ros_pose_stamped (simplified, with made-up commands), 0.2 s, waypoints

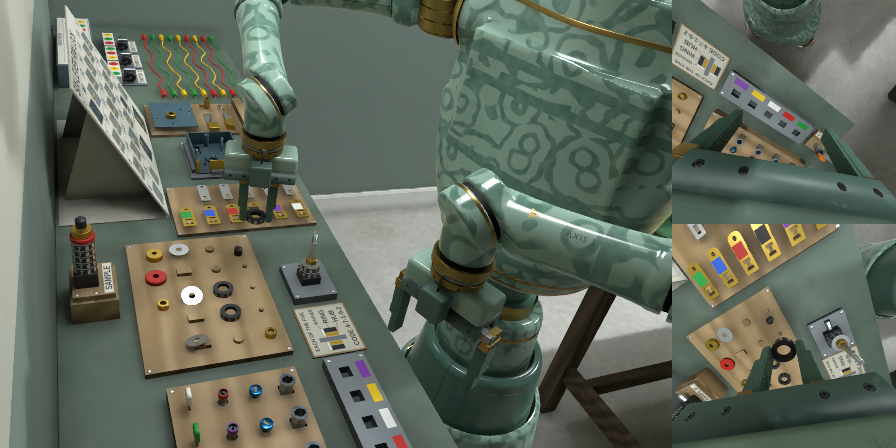R 370 -304 108, 0 -1 -100, -77 63 0, 32. L 407 91 145, 0 0 -100, 1 100 0, 110. Base. Camera 935 341 688, -64 -53 -56, -71 69 15
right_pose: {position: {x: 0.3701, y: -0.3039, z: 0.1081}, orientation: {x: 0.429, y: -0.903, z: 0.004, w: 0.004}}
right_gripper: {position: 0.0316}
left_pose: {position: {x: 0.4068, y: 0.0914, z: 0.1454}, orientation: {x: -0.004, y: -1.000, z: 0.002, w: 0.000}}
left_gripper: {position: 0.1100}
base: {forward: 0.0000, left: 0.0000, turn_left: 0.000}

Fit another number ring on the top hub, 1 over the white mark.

right_pose: {position: {x: 0.3628, y: -0.2906, z: 0.1152}, orientation: {x: 0.265, y: -0.964, z: 0.003, w: 0.004}}
right_gripper: {position: 0.0000}
base: {forward: 0.0000, left: -0.0001, turn_left: 0.000}
